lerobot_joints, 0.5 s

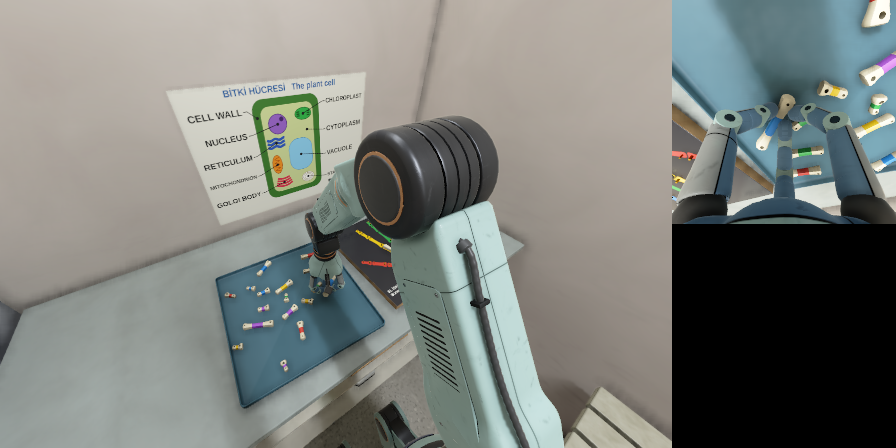R joints 5 20 110 1 39 -41, 433 -38 38, 0 0 -100, 82 58 0, 12, tips 0 -16 147, 10 8 145, -10 7 144. Torso joints 165. Base. Camera 52 165 646, 65 -41 -64, -53 -85 0
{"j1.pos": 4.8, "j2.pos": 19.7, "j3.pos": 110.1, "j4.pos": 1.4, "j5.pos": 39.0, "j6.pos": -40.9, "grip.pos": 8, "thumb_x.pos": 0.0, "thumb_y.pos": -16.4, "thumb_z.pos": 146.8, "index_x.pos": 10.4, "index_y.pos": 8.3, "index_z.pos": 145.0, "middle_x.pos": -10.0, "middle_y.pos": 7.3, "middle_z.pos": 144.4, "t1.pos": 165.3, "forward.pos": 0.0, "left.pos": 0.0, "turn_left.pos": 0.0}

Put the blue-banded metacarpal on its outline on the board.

{"j1.pos": 8.0, "j2.pos": 17.0, "j3.pos": 108.2, "j4.pos": 2.2, "j5.pos": 43.7, "j6.pos": -34.8, "grip.pos": 0, "thumb_x.pos": 0.0, "thumb_y.pos": -11.8, "thumb_z.pos": 144.5, "index_x.pos": 8.8, "index_y.pos": 5.3, "index_z.pos": 144.0, "middle_x.pos": -9.3, "middle_y.pos": 5.4, "middle_z.pos": 143.7, "t1.pos": 165.4, "forward.pos": 0.0, "left.pos": 0.0, "turn_left.pos": 0.0}
